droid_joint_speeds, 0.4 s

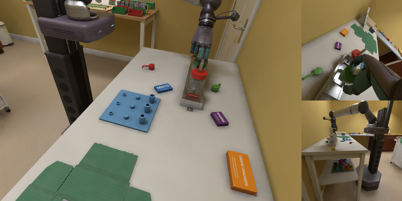R joints -46 81 -80 77 45 66 69, 623 -29 995, 0 1 -100, 2 -100 -1, 67, tips 15 5 124, 24 88 125, 6 87 126, -10 41 62, -22 39 56. Torso joints 781. Base. Camera 582 -708 1289, -18 76 -63, 96 28 7

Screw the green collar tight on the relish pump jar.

[0.19, -0.83, 0.78, 0.62, 0.27, -1.40, -2.10, 0.31, -0.001, 0.003, 0.000, 0.000, 0.000, 0.000, 0.000, 0.000, 0.000, 0.000, 0.000, 0.006, 0.000, 0.000, 0.002, 0.000, 0.000, 0.000, 0.000]
